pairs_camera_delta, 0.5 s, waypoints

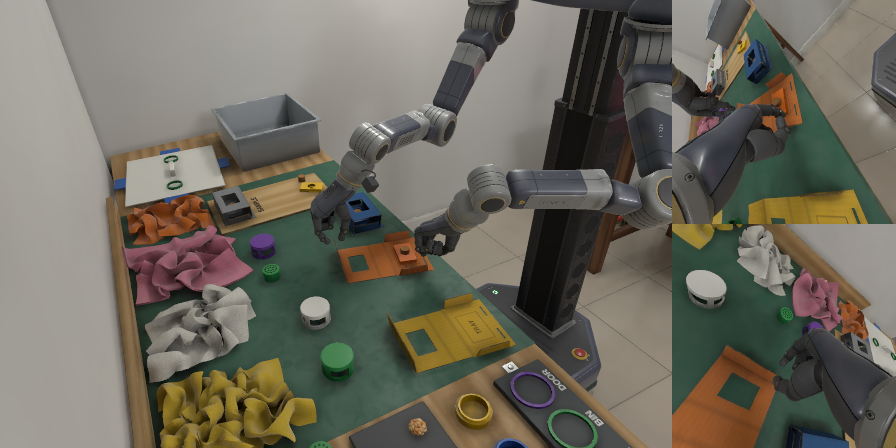R -4 31 1101, 15 81 57, -97 23 -6, 8, tips 15 31 124, 16 64 125, 6 44 73, -10 40 65, -21 39 59. L 215 89 1014, -6 93 37, 49 35 -80, 0, tips 33 -78 95, 29 -110 122, 5 -40 64, -10 -37 59, -22 -38 54. Base. Camera 1523, -6 -83 -56

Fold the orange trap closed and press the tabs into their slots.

R: position x=+1 y=+0 z=+0 rotation rx=-0.1 ry=-0.1 rz=+0.3 grip=+3 thumb thumb_x=+0 thumb_y=-2 thumb_z=+1 index index_x=-1 index_y=+2 index_z=+1 middle middle_x=+0 middle_y=+0 middle_z=+1 ring ring_x=+0 ring_y=+0 ring_z=+1 little little_x=+0 little_y=+0 little_z=+1 | L: position x=+0 y=-1 z=+0 rotation rx=+0.1 ry=+0.0 rz=+0.0 thumb thumb_x=+0 thumb_y=+0 thumb_z=+0 index index_x=+0 index_y=+1 index_z=+0 middle middle_x=+0 middle_y=-1 middle_z=+0 ring ring_x=+0 ring_y=+0 ring_z=+0 little little_x=+0 little_y=+0 little_z=+0 | base forward=+0 left=+0 turn_left=+0.0
